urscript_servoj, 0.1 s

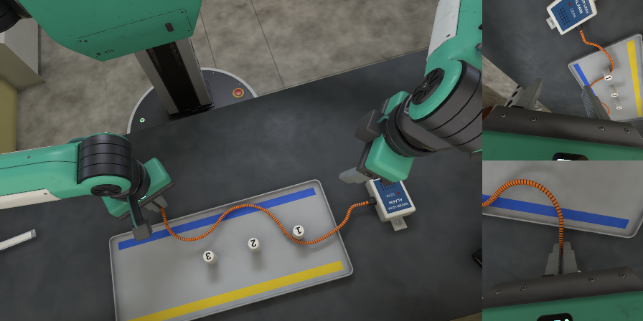R joints 92 26 -95 111 -90 84 -115, 497 -38 33, 1 2 -100, 33 -94 -2, 5. L joints 90 57 -76 94 111 -107 93, 556 325 156, -24 -22 -95, 76 -65 -5, 69. Torso joints 477. Camera 734 146 661, -41 0 -91, 25 96 -11
servoj([1.6139, 0.4581, -1.6578, 1.9384, -1.5683, 1.4703, -2.0034]) # right
rq_move(244) # right
servoj([1.5761, 0.9867, -1.3223, 1.6464, 1.9304, -1.8646, 1.6236]) # left
rq_move(95) # left
set_torso([0.477])

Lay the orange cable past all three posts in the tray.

servoj([1.6479, 0.4683, -1.6168, 1.9503, -1.5394, 1.4332, -1.9746]) # right
rq_move(255) # right
servoj([1.5780, 0.9861, -1.3217, 1.6454, 1.9316, -1.8667, 1.6243]) # left
set_torso([0.476])
